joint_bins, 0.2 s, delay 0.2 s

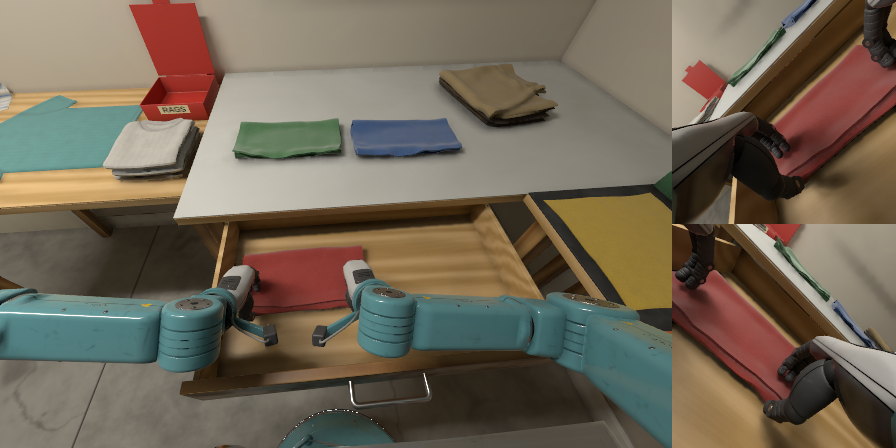R joints 45 27 -79 127 0 -99 80, 390 -62 763, 5 0 -100, 100 0 5, 41, tips 15 19 124, 21 75 125, 4 75 125. L joints 70 44 -104 133 9 -87 100, 397 142 764, 5 0 -100, -100 0 -5, 40, tips 15 -19 124, 21 -75 125, 4 -74 125. Torso joints 242. Base. Head -5 52. Camera 170 -7 1289, 61 -5 -79, -9 -100 0

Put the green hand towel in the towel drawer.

129 127 132 129 140 123 127 108 128 128 128 128 128 128 128 128 128 131 129 132 130 144 128 125 106 128 128 128 128 128 128 128 128 128 128 128 128 128 128 128
